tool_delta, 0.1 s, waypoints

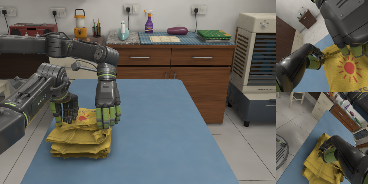R -243 434 805, -1 100 2, -3 -2 100, 1, tips 17 42 122, 21 59 125, 5 58 125, -12 54 122, -27 55 110. L -106 434 799, 0 100 -2, -8 2 100, 0, tips 16 -48 121, 22 -60 126, 4 -58 125, -12 -53 122, -28 -55 109. Base. Camera 517, 1 37 93, 100 -2 0

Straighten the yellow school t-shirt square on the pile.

R500491495502500500499t502525487i499483493m500494496r500499500l500501500 L500492496499501500500t503479489i498519492m501508496r500500500l500499500 B500500500
